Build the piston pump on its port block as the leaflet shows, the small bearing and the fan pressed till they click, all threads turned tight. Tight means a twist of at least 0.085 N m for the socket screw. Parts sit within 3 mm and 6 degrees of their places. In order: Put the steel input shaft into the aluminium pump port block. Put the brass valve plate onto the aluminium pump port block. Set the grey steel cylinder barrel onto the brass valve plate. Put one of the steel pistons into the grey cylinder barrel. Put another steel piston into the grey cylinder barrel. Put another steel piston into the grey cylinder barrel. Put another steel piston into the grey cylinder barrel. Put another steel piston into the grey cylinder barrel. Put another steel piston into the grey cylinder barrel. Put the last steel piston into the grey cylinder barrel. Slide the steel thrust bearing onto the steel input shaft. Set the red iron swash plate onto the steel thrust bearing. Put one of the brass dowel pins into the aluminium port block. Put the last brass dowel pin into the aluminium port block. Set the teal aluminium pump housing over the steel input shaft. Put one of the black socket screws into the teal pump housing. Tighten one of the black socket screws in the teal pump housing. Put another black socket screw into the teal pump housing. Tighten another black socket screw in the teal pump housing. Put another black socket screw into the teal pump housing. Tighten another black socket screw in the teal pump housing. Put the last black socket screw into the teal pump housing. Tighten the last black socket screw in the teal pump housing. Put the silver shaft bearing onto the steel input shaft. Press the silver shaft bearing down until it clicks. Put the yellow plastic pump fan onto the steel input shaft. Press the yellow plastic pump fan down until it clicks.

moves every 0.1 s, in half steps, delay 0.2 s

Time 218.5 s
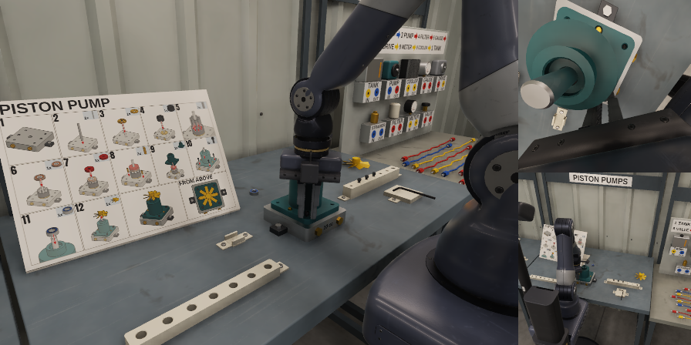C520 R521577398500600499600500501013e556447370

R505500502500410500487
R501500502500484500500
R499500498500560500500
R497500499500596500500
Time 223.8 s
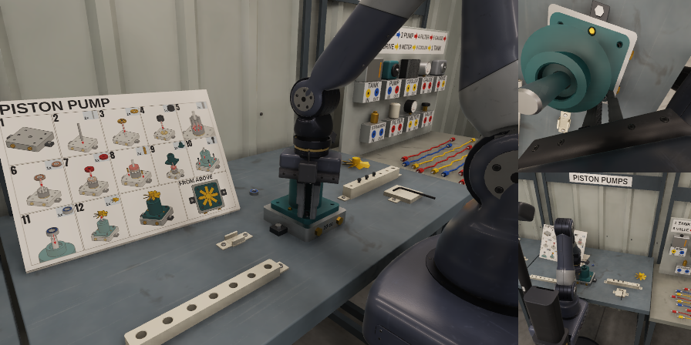C520 R521577398500600499598500481013e556447370

R505498502501412502487
R503498501501484502500
R499500498500560500500
R497500499500598500500
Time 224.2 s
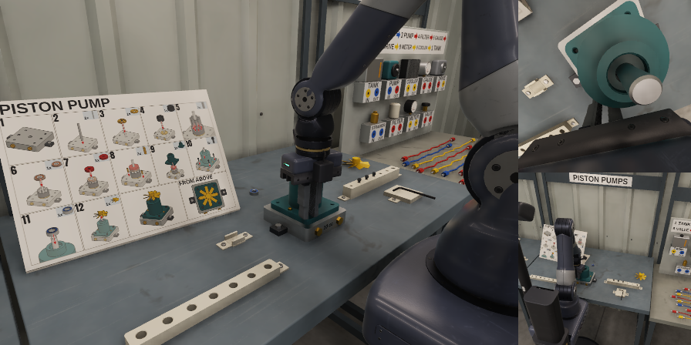C520 R521577399500600499585500552010e556447370

R497500499500604500500
R498498501500604500500
R498498501500604500500
R498498501500602500500
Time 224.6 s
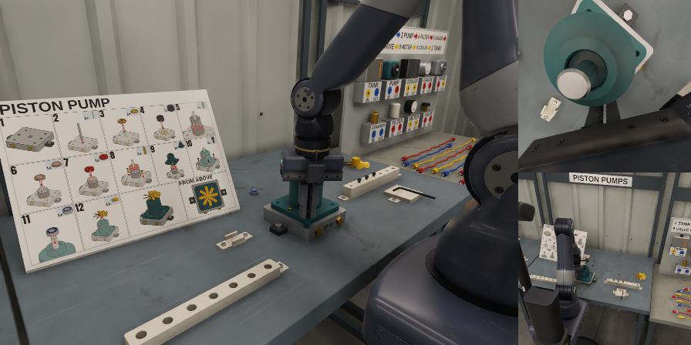C520 R520577398500600499599500486008e556447370

R499498503500588500510
R500498500500516500505
R504498498500438500500
R505500497500404500500
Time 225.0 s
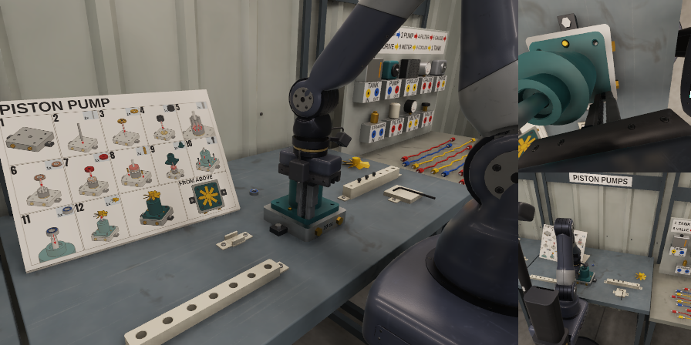C520 R520577399500600500570500428013e555447370

R506500499500398500500
R504500500500398500500
R504500500500396500500
R505500502500398500500
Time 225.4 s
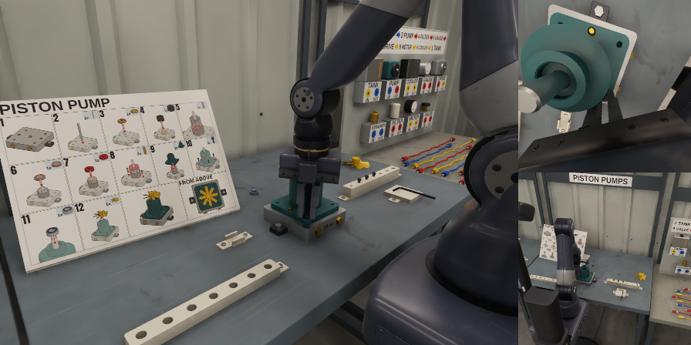C520 R521577398500600500598500480013e556447370

R505498502500412500487
R503498501500482500500
R499500498500562500500
R497500499500596500500
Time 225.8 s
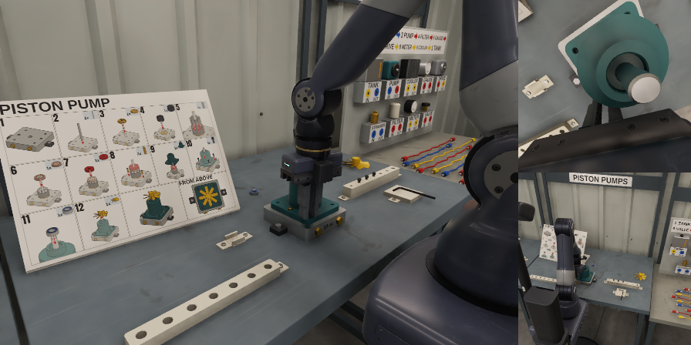C520 R521577399500600499585500552010e556446370

R497500499500602500500
R498500501500604500500
R498500501498604501500
R499498503500604500500
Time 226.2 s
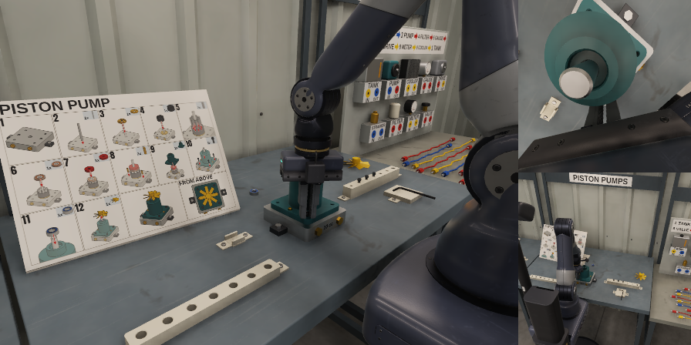C520 R520577398500600500599500486008e556447370

R499498503500590500510
R501498502500518500505
R504498498500440500500
R505500497500404500500
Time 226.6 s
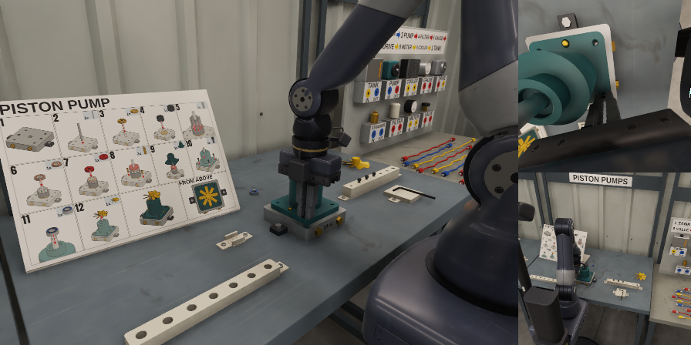C520 R520577399500600499570499428015e555447370

R505500497500396500500
R504500500500396500500
R504500500500396500500
R505500502500396500500
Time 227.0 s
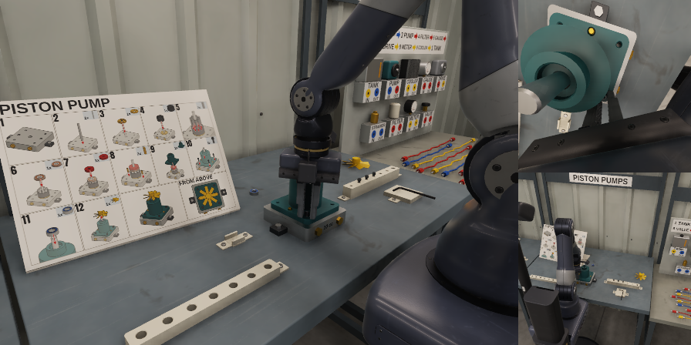C520 R521577398500600499600500490013e556447370

R505498502500410500486
R503498501501484502500
R499500498501562502500
R497500499500596500500
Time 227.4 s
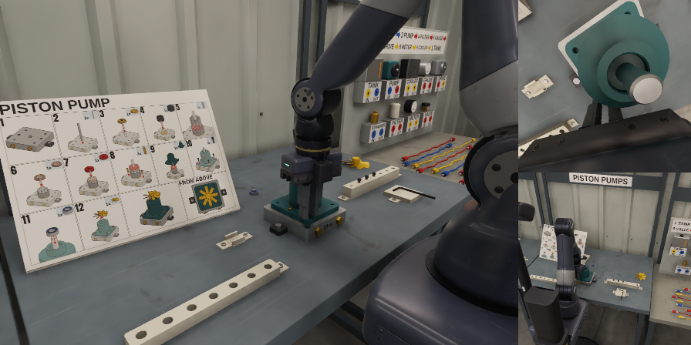C520 R521577399501600499585500552011e556447370

R497500499498604501500
R498500501500604500500
R498500501500602500500
R499500503500602500500
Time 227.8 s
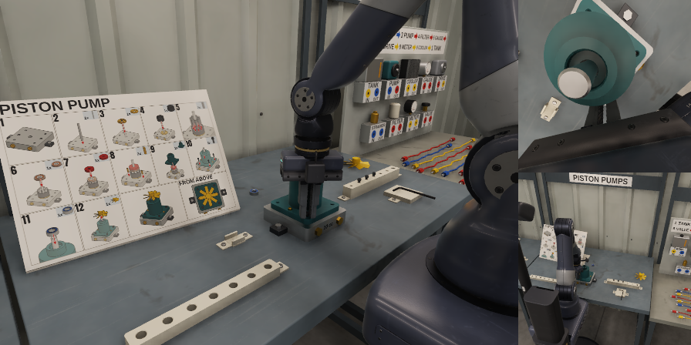C520 R520577398500600499599500485009e556447370

R499500503500588500510
R501500502500518500505
R504498498500440500500
R505498497500402500500
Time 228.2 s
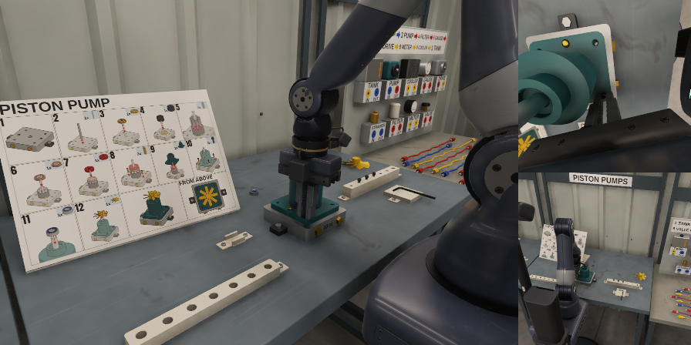C520 R520577399500600500571500430014e555447370

R505500497500396500500
R504500500500398500500
R504500500500398500500
R505498502500398500500
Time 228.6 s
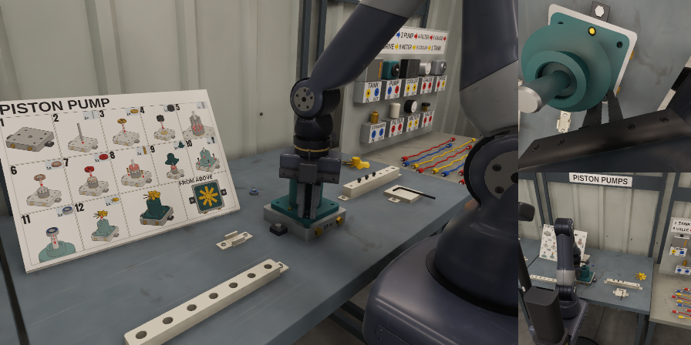C520 R521577398500600499600500491014e556447370

R505498502500412500486
R503500501500482500500
R499500498500560500500
R497500499500596500500
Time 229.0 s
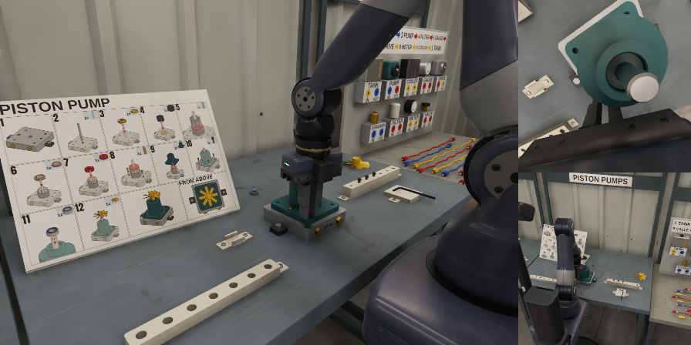C520 R521577399500600499585500553009e556446370

R497500499500604500500
R498500501500604500500
R498500501500604500500
R499500503500602500500
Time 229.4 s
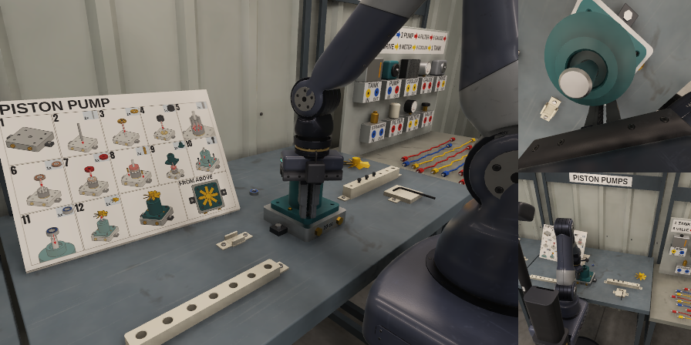C520 R520577398500600499599500485008e556447370

R499500503500596500500
R501500502500560500500
hold
hold
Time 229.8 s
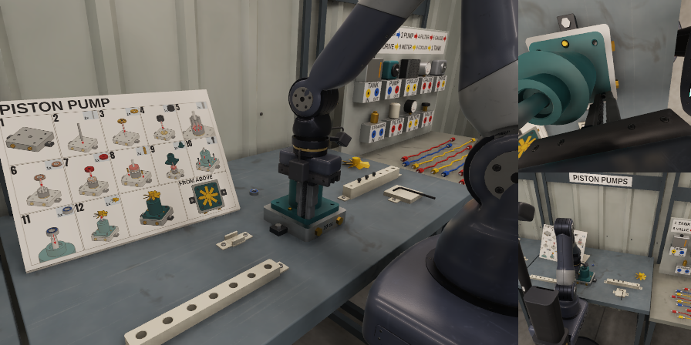C520 R520577399500600500565499424008e555447370

R503500501500500500500
R502500499500494500510
R504500498500458500505
R504500498500418500500
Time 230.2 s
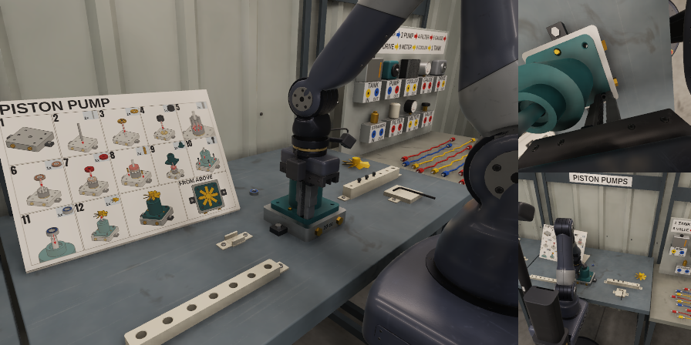C520 R520577399500600499564499423008e555447370

R504498500500400500500
R504498500500396500500
R506500499500396500500
R504500500500396500500
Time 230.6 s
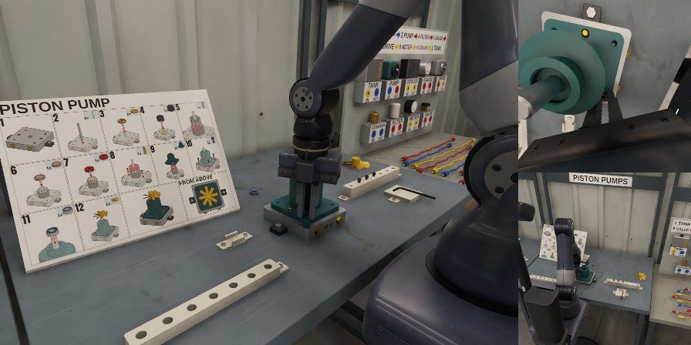C520 R520577399500600499596499471013e556447370

R504500500500398500500
R505498502498412501487
R503498501498484501500
R498500501500562500500
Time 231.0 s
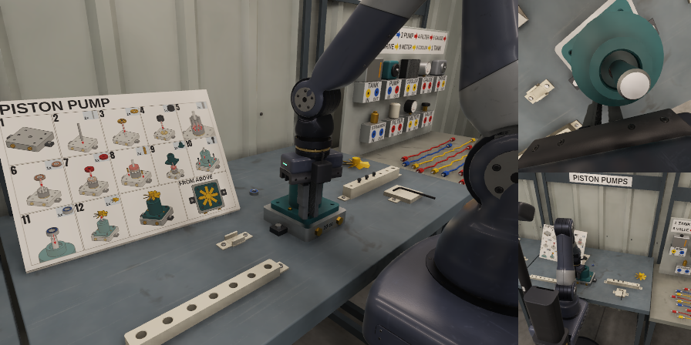C520 R521577398501600499589500546013e556447370

R497500499502598499500
R498500501502602499500
R498500501500604500500
R499500503500604500500
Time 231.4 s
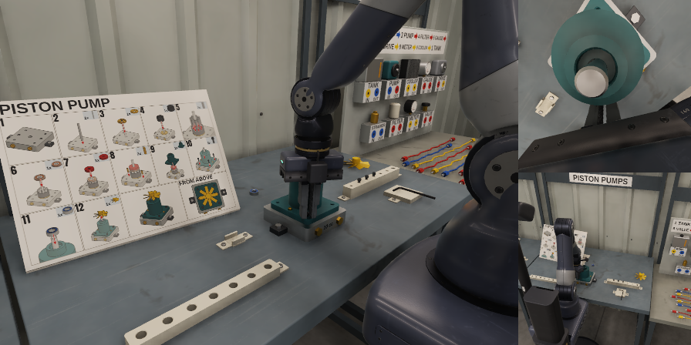C520 R521577398500600499600500495008e556447370

R499500503500604500500
R499500503500588500510
R503500501500516500505
R504500500500438500500
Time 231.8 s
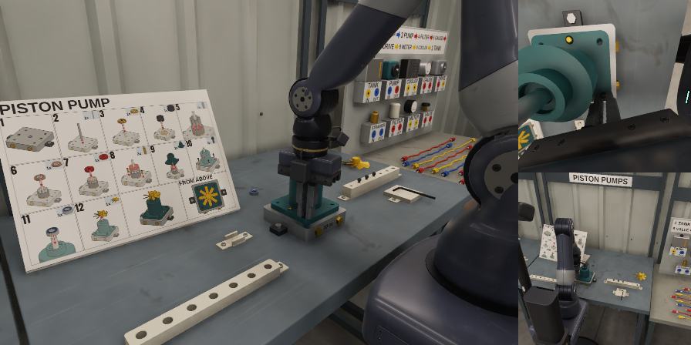C520 R520577399500600499575499434008e555447370

R504498498500404500500
R505498497500398500500
R506500499500396500500
R505500502501396502500
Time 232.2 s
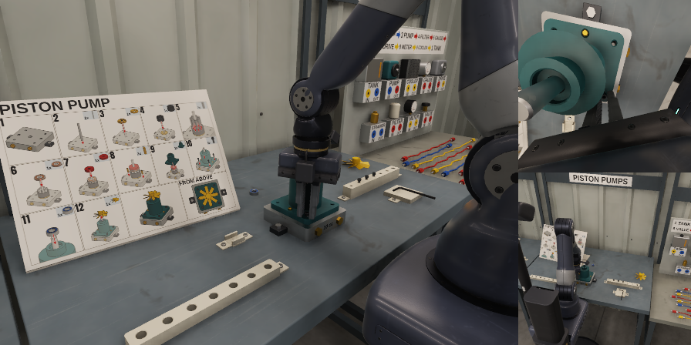C520 R520577399500600499596499471013e555447370

R505500502501396502500
R504498500500412500487
R500498500500484500500
R498500501500562500500
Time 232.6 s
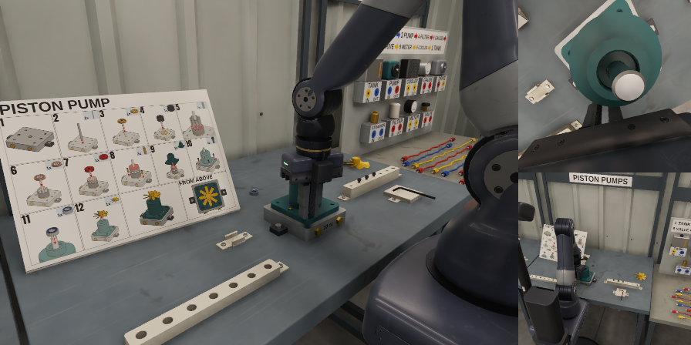C520 R521577399500600499589500546013e556446370

R497500499500596500500
R498500501500602500500
R498500501500604500500
R498500501500604500500
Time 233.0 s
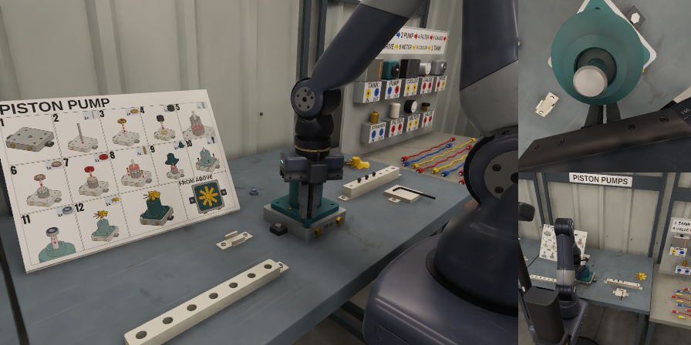C520 R521577398500600499600500496009e556447370

R499500503500604500500
R499498503500588500510
R503498501500516500505
R504500498500440500500
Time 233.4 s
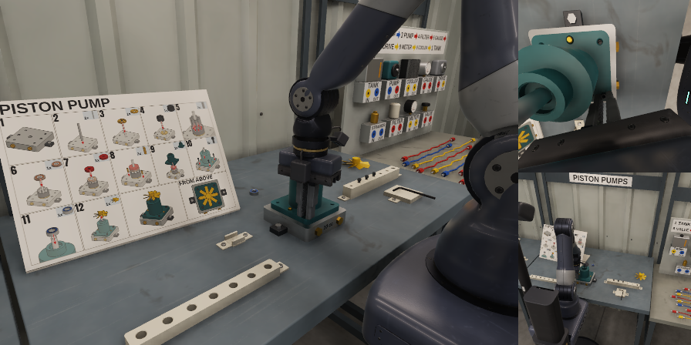C520 R520577399500600499575500434010e555447370

R504500498500404500500
R504500500500396500500
R506500499500396500500
R506500499500398500500
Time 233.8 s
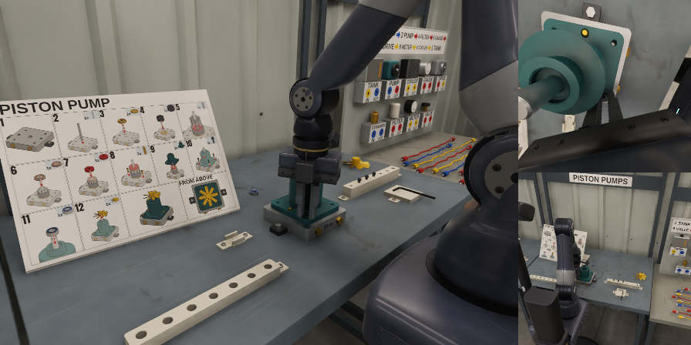C520 R520577399500600499596500472014e555447370

R504498500500398500500
R504498503500412500486
R501500502500484500500
R499500498500562500500
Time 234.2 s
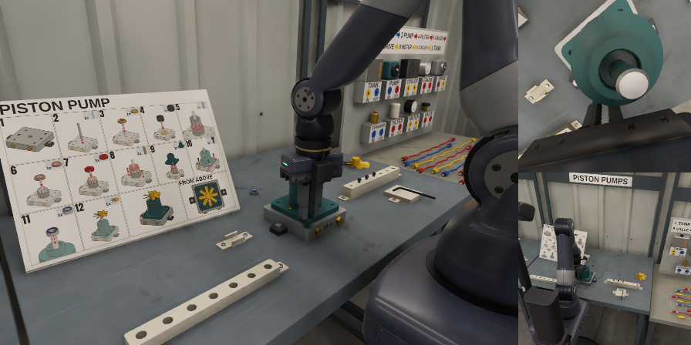C520 R521577398501600499589500546014e556447370

R497500499500598500500
R497500499500604500500
R498500501500602500500
R498500501500602500500
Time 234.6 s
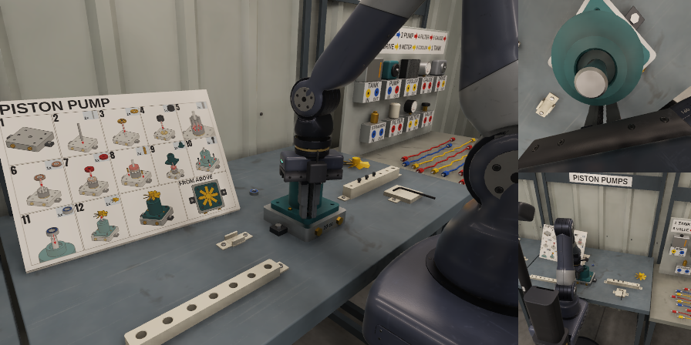C520 R521577398500600499600500495008e556447370

R498500501500604500500
R499500503500590500510
R501500502500516500505
R504498498500438500500
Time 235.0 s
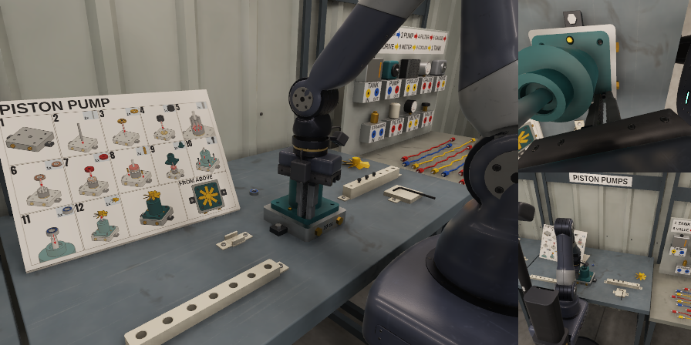C520 R520577399500600499575499434009e555447370

R505498497500404500500
R505500497501396502500
R504500500501396502500
R504498500500396500500
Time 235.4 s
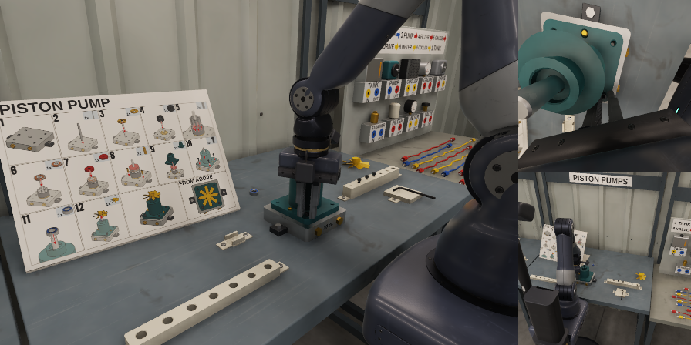C520 R520577398500600499596499471013e556447370

R505500502500398500500
R505500502500410500486
R503500501500484500500
R497498499500562500500
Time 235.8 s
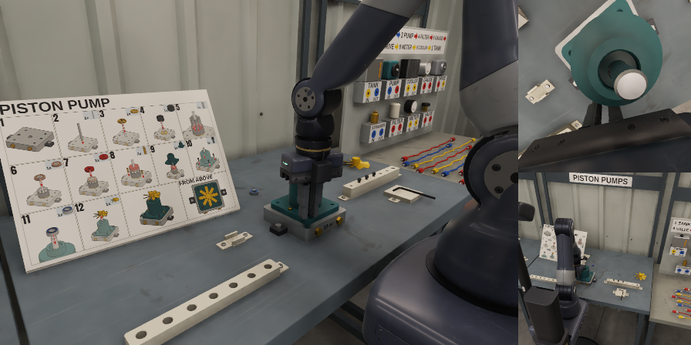C520 R521577399500600499585500552013e556447370

R497498499500596500500
R498498501500604500500
R498498501500602500500
R498498501500602500500
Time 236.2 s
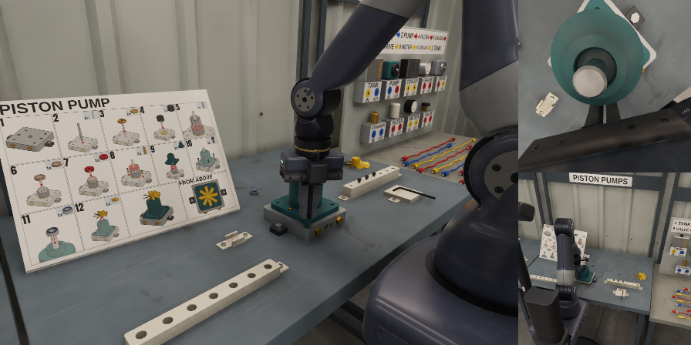C520 R521577398500600499600500505008e556447370

R499498503500604500500
R499498503500588500510
R501498502500518500505
R504500498500440500500
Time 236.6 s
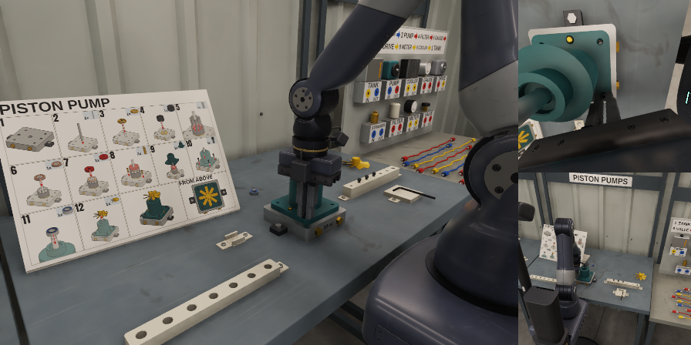C520 R520577399500600499575500434010e555447370

R505500497500404500500
R506500499500396500500
R504498500500396500500
R504498500500396500500
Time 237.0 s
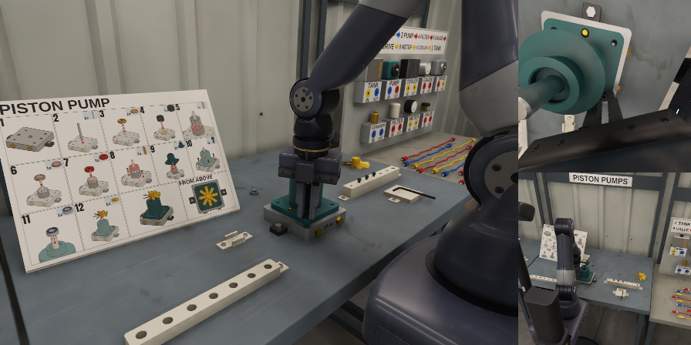C520 R520577398500600499596500471013e556447370

R504500500500398500500
R505500502500410500487
R503500501500484500500
R500500500500560500500
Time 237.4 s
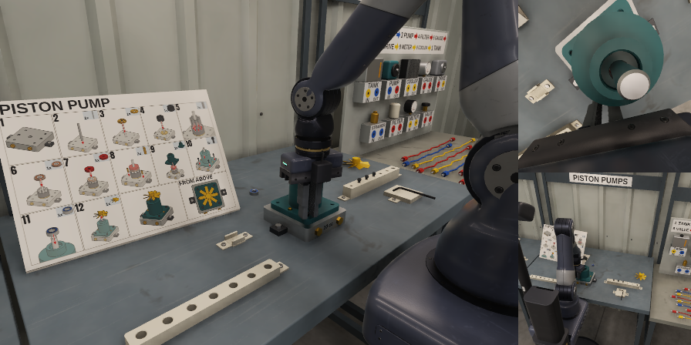C520 R521577399501600499585500552011e556447370

R497500499500598500500
R497500499500604500500
R498500501500604500500
R498498501500602500500
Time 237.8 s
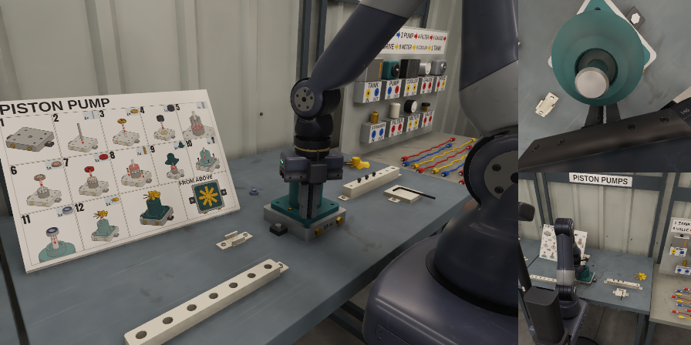C520 R521577398500600499600500505008e556447370

R499498503500604500500
R499498503500596500500
R501498502500560500500
R501498502500520500500
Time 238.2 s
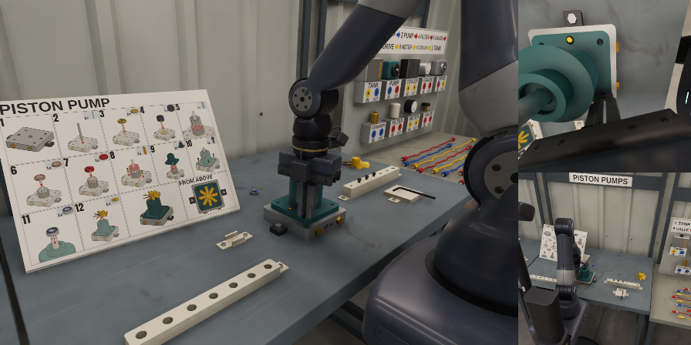C520 R520577399500600499575499434008e555447370

hold
hold
R504498498500458500510
R504498498500414500505
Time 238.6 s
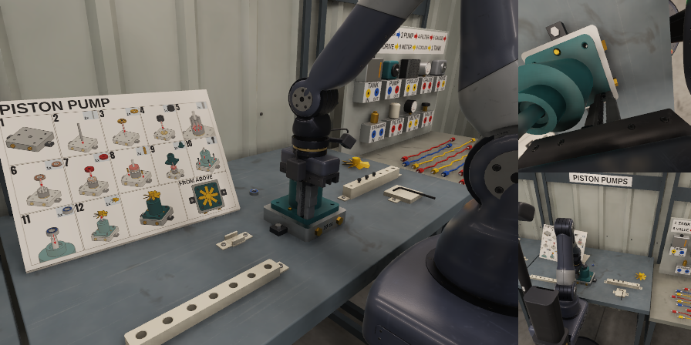C520 R520577399500600499562499422008e555447371

R505498497500398500500
R506500499500396500500
R506500499501396502500
R504500500501396502500
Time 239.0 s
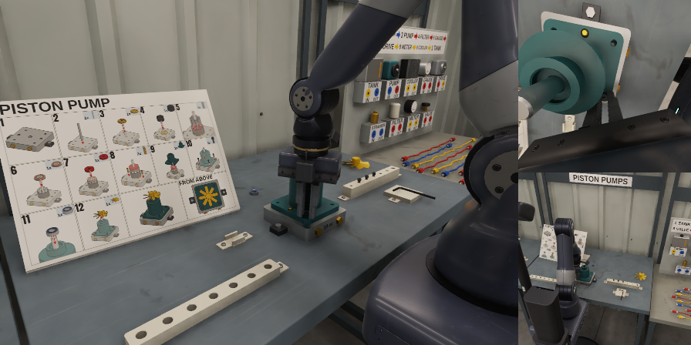C520 R520577398500600499596499471013e556447370

R504500500500398500500
R505500502500410500487
R501500502500484500500
R497498499500562500500
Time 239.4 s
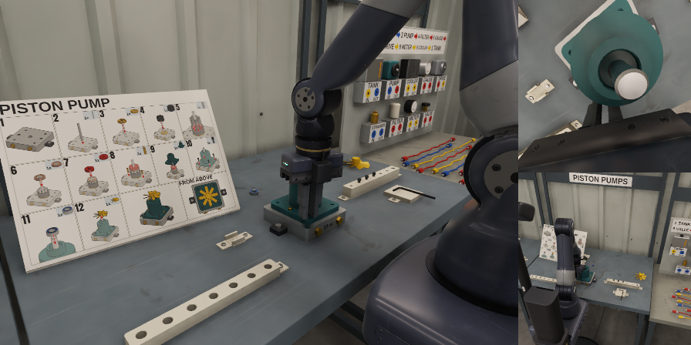C520 R521577399500600499585500552010e556447370

R497498499500598500500
R498498501500604500500
R498498501500604500500
R498498501500604500500
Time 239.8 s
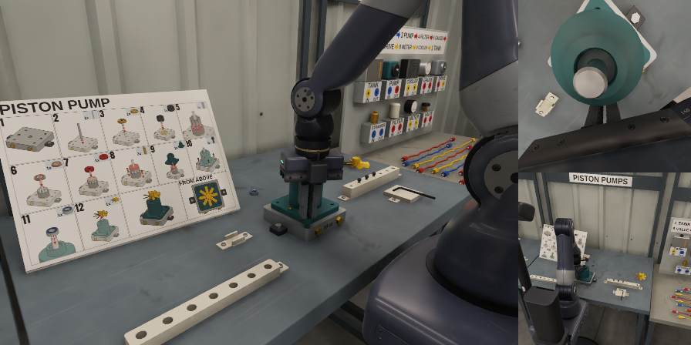C520 R521577398500600499600500505009e556447370

R499498503500602500500
R499498503500588500510
R503498501500516500505
R504498498500440500500
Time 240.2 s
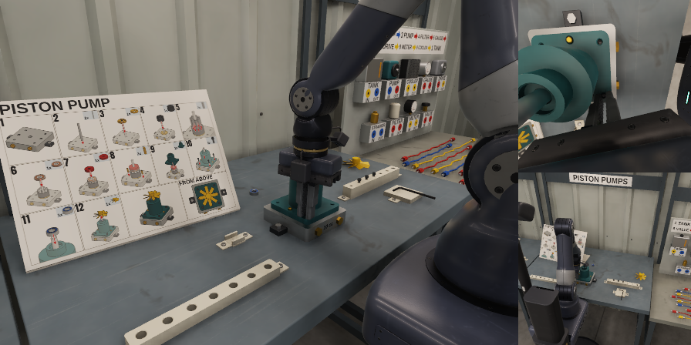C520 R520577399500600499576500434009e555447370

R505500497500404500500
R504500498500396500500
R504500500500396500500
R505500502500396500500
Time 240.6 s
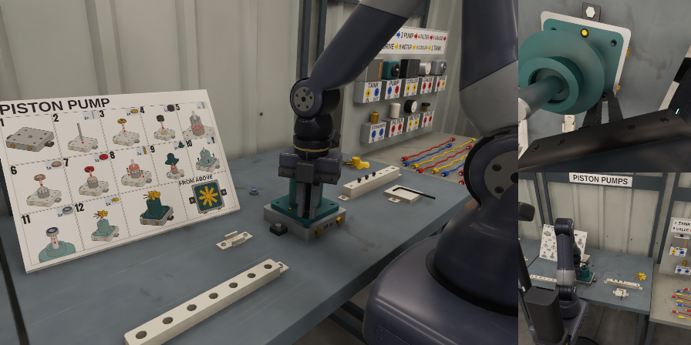C520 R520577398500600499598500481014e556447370

R507500501500396500500
R504498500500412500486
R500498500500484500500
R500500500500562500500
